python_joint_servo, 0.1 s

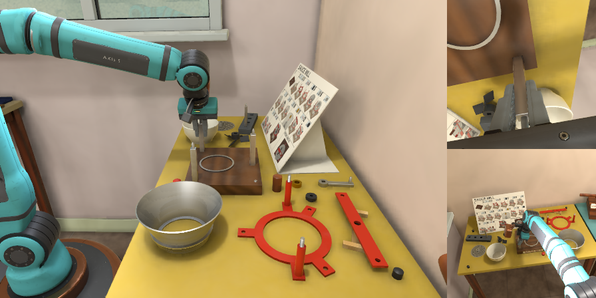R joints 47 -5 111 23 71 -87, 492 -348 98, 32 20 -93, -53 85 -1, 14. Base. Camera -187 -900 455, 74 51 -43, 56 -83 -2
arm.servo_j([0.828, -0.090, 1.944, 0.404, 1.234, -1.515])
arm.gripper.move(0.014)
base.move(0.000, 0.000, 0.000)

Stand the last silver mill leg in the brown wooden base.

arm.servo_j([0.827, -0.089, 1.946, 0.402, 1.233, -1.514])
arm.gripper.move(0.000)
